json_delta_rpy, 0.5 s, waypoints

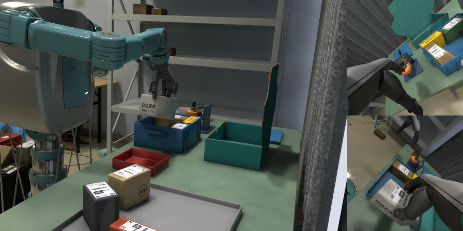R 432 64 1006, -5 -25 -97, 29 92 -25, 52, tips 15 14 125, 21 81 125, 4 81 125. L 361 415 972, 0 0 -100, -100 0 0, 96, tips 15 12 123, 21 -106 124, 4 -106 125. Base. Camera 728 -1153 1229, -19 96 -23, 98 20 5

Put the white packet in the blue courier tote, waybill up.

{"right": {"position": {"x": -18.7, "y": 42.1, "z": -6.6}, "rotation": {"roll": -0.8, "pitch": 0.0, "yaw": 7.5}, "grip": 0.39, "thumb": {"thumb_x": 0.1, "thumb_y": 12.7, "thumb_z": -2.0}, "index": {"index_x": -0.2, "index_y": -8.9, "index_z": -0.8}, "middle": {"middle_x": 0.0, "middle_y": -4.9, "middle_z": -0.8}}, "left": {"position": {"x": -0.2, "y": -0.1, "z": -0.2}, "rotation": {"roll": -0.1, "pitch": 0.0, "yaw": 0.0}}, "base": {"forward": 0.0, "left": -0.1, "turn_left": 0.0}}
